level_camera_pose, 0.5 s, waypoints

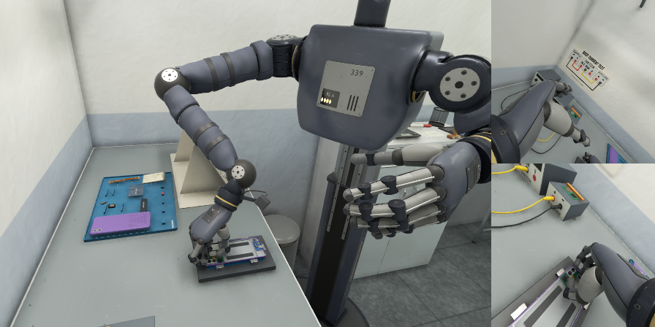R -56 527 520, 6 99 -9, -79 -1 -61, 15, tips 18 26 107, 17 68 108, 6 44 68, -10 41 60, -22 40 54. L 149 170 318, -88 32 35, 37 1 93, 96, tips 15 12 123, 21 -106 124, 4 -106 125, -13 -107 122, -28 -104 102. Base. Camera 555, 2 45 89, 100 -5 0
R486632380506599491421499439015t500500500i500500500m500500500r500500500l500500500 L537543330412532535537501593096t500500500i500500500m500500500r500500500l500500500 B500500500

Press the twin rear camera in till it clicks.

R485629382506599491421499439015m500500506r500499504l500499504
